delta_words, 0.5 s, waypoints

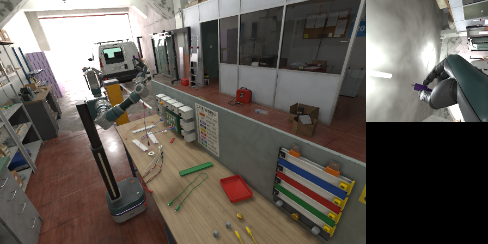R -325 106 1209, -52 -81 25, 51 -6 86, 1, tips 15 36 124, 16 59 125, 7 45 63, -10 43 56, -22 42 51. Base. Camera 1763, -5 44 90, 99 11 0

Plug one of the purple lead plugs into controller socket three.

R right 53 down 22 away 3 cw 30 close 1t501513496i502486495m500500500r500500500l500500500 B500500500
